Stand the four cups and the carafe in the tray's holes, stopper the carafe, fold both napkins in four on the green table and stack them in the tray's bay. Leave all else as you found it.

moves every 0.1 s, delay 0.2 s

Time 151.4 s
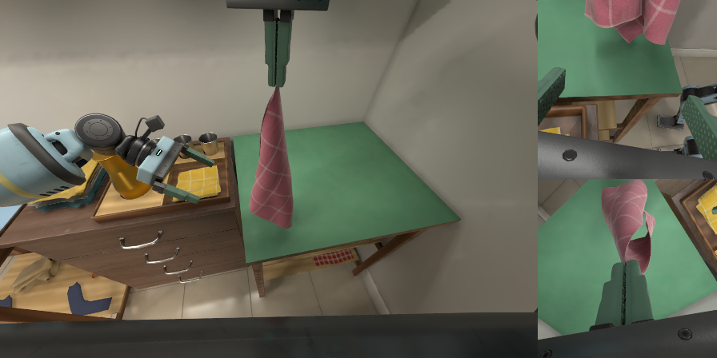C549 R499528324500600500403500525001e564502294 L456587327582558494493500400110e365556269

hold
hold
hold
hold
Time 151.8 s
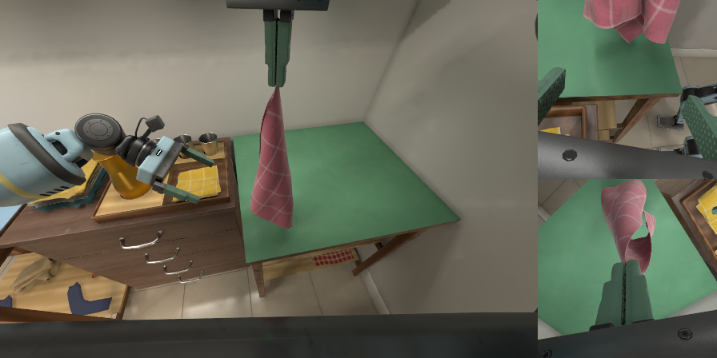C549 R499528324500600500403500525001e564502294 L456587327582558494493500400110e365556269

hold
hold
hold
hold
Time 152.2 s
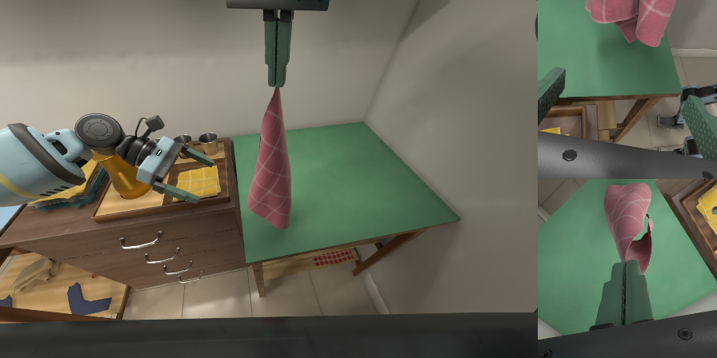C549 R499528324500600500403500525001e564502294 L456587327582558494493500400110e365556269

hold
hold
hold
L512489500500490500476
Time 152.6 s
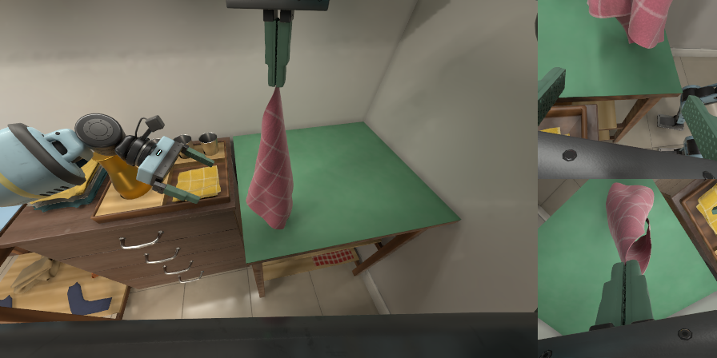C549 R499528324500600500403500525001e564502294 L456587327582558494493500400110e365556269

L524477499500481500460
L527473498500479500460e495478497
L524475499500480500464e498475501
Re501497498 L523477499500481500462
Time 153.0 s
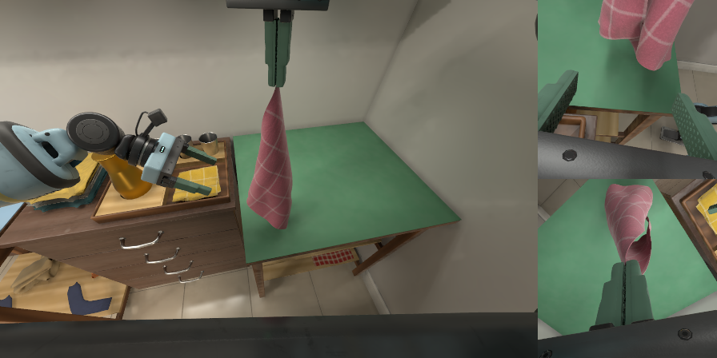C549 R499528324500600500403500525001e564502294 L464579327581558512515500401074e364551267

L522479498500482500500
R500499500 L519480498500484499500
L512487499500489499500
hold
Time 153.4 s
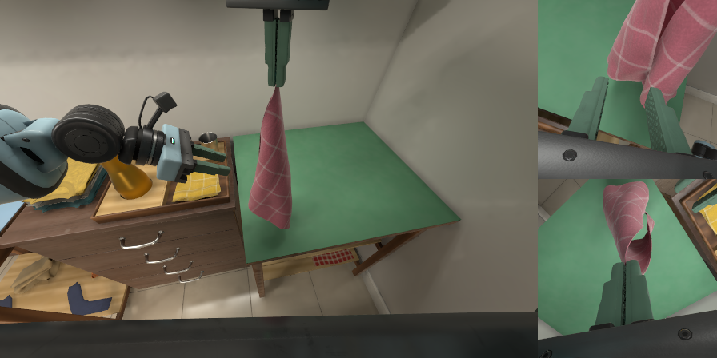C549 R499528324500600500403500525001e564502294 L474570326575557533540500409036e365541270

hold
hold
hold
hold
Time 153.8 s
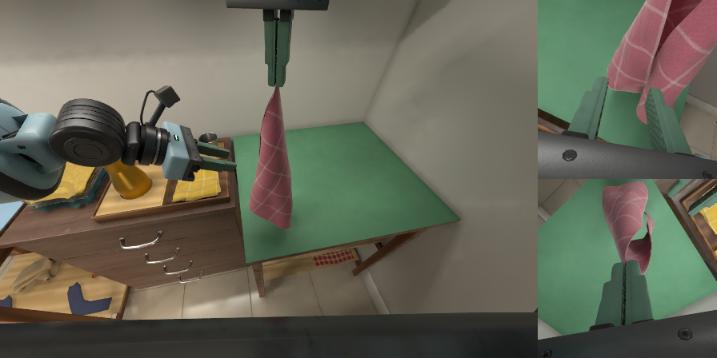C549 R499528324500600500403500525001e564501294 L475569326574557536544500410036e366540271

hold
hold
hold
hold
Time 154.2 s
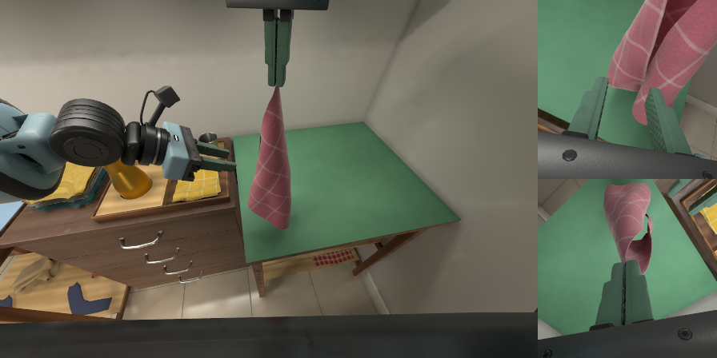C549 R499528324500600500403500525001e564501294 L475569326574557536544500410036e366541271

hold
hold
hold
hold
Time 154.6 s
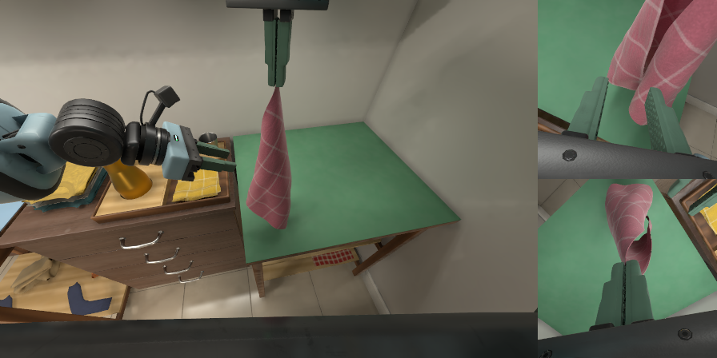C549 R499528324500600500403500525001e564501294 L475569326574557536544500410036e366541271

hold
hold
L509500505
L518500509
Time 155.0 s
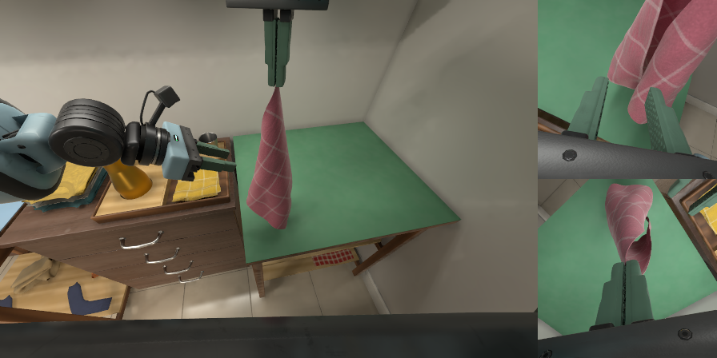C549 R499528324500600500403500525001e564501294 L475569326574557536544500410036e366541271

L522500511
L521500510
L520500510
L520500510
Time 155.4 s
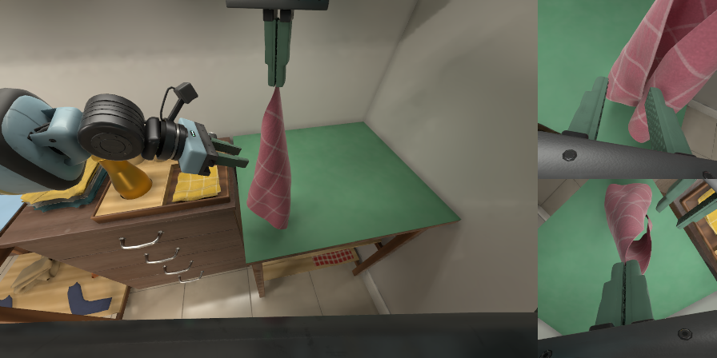C549 R499528324500600500403500525001e563501294 L483569330574557536544500410036e372540278

L521500510e518496516
L519500510500500500491
L514503507
L508507504500500500487
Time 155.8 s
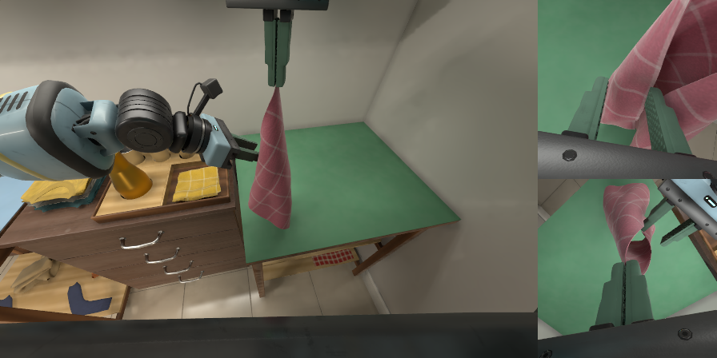C549 R499528324500600500403500525001e564501294 L492569335574557536544500410029e380540285

L504508503
L503508502
L502505501
L501502501
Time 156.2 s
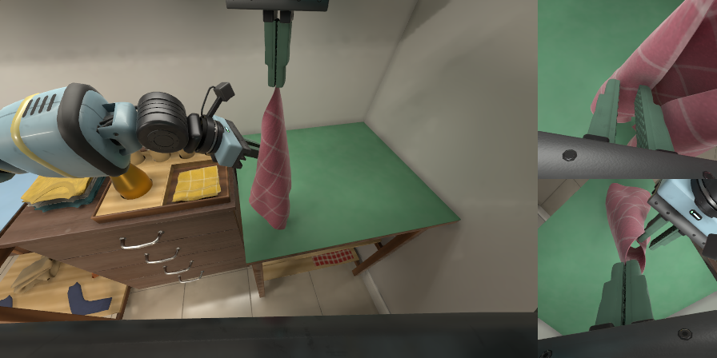C549 R499528324500600500403500525001e564502294 L495572336574557536544500410016e383541288

hold
hold
hold
hold
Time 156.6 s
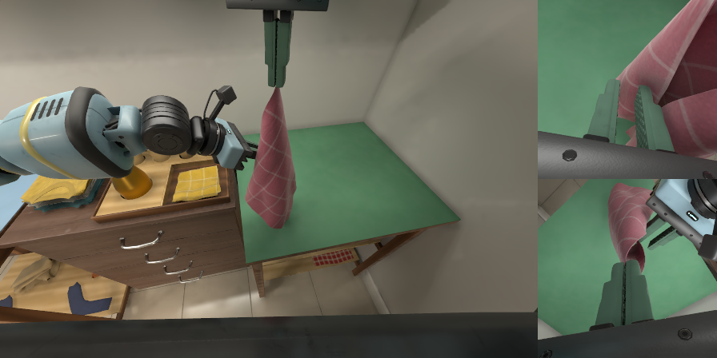C549 R499528324500600500403500525001e564502294 L495573337574557536544500410016e383542288

hold
L499499500
hold
hold
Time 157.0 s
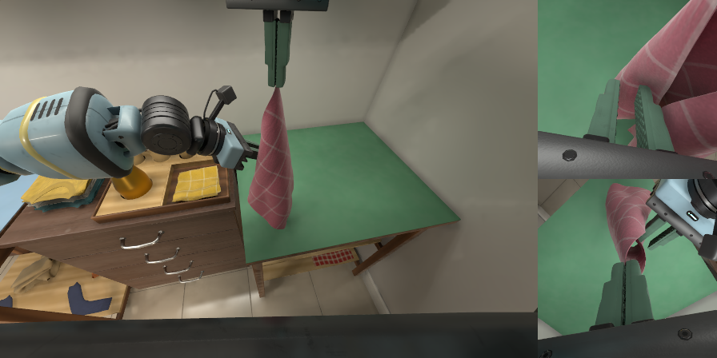C549 R499528324500600500403500525001e564502294 L495572337574557536544500410016e383542288

hold
hold
hold
hold
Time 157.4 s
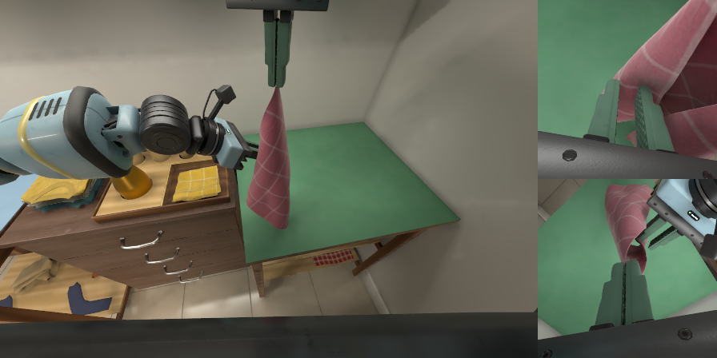C549 R499528324500600500403500525001e564502294 L495572337574557536544500410016e383542288

hold
hold
hold
L499499500500500500505
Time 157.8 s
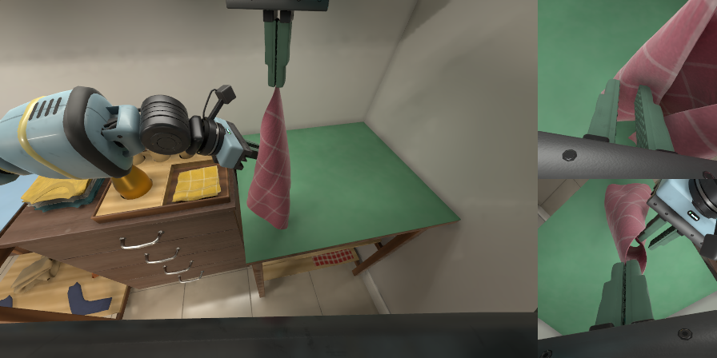C549 R499528324500600500403500525001e564502294 L495572337574557536544500410016e383542288

L493495496
L486491493500500500509
L483490491
L483489491500500500505
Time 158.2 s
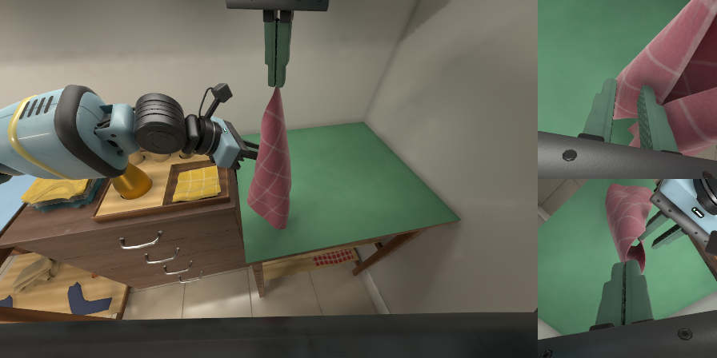C549 R499528324500600500403500525001e564502294 L492570335574557536544500410026e380541285

L488487492
L494485493500500500505
L499484494
L501486496e500489499
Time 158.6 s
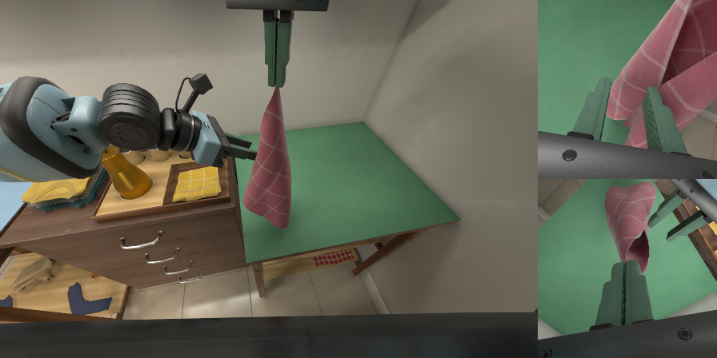C549 R499528324500600500403500525001e564502294 L487564332574557536544500410036e375539281

L501491498
hold
hold
hold
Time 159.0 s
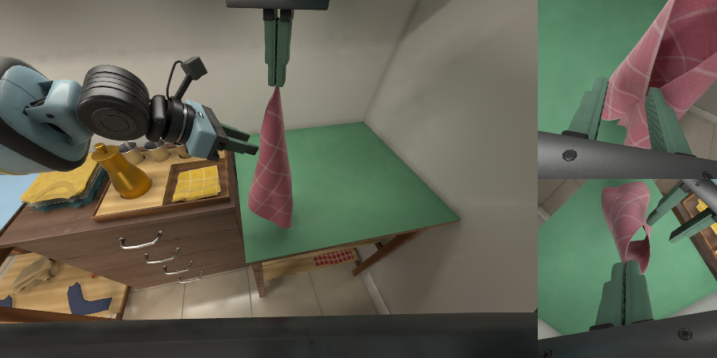C549 R499528324500600500403500525001e564501294 L487560330574557536544500410036e375535281

hold
hold
hold
hold
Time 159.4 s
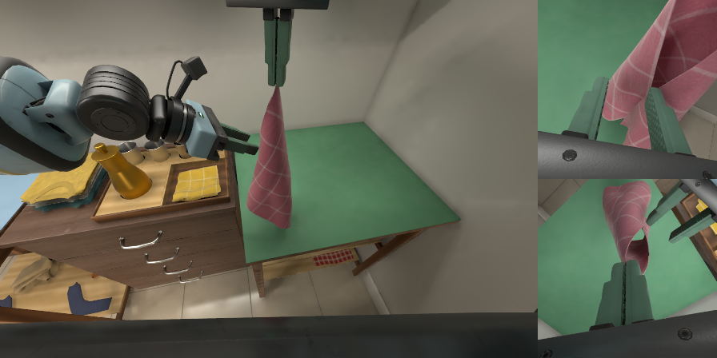C549 R499528324500600500403500525001e564501294 L487560330574557536544500410036e375535280

hold
hold
hold
hold
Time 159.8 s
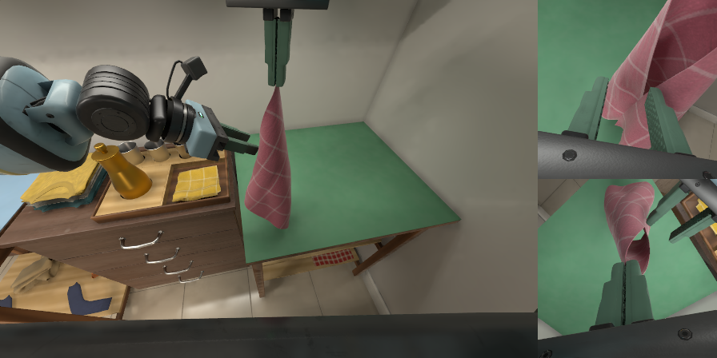C549 R499528324500600500403500525001e564501294 L487560330574557536544500410036e375535280

hold
hold
hold
hold
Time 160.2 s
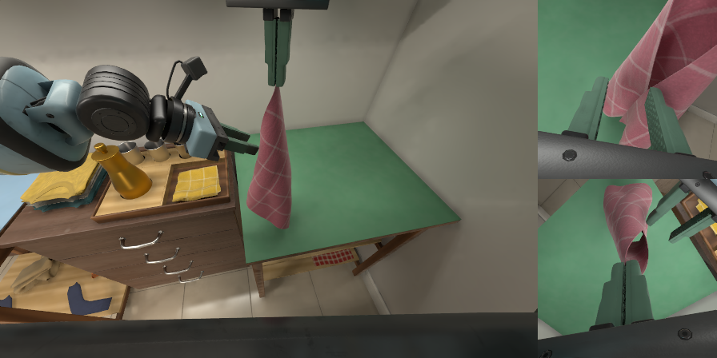C549 R499528324500600500403500525001e564501294 L487560330574557536544500410036e375535280

hold
hold
hold
hold
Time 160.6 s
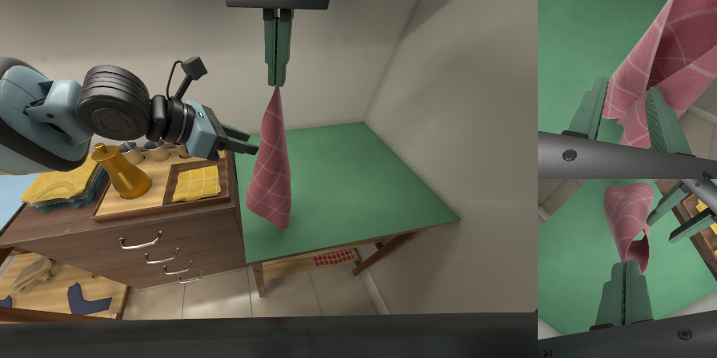C549 R499528324500600500403500525001e564501294 L487560330574557536544500410036e375535280

L496509500500500500519
L492519500500500500533
L493521500
L498517502500500500514
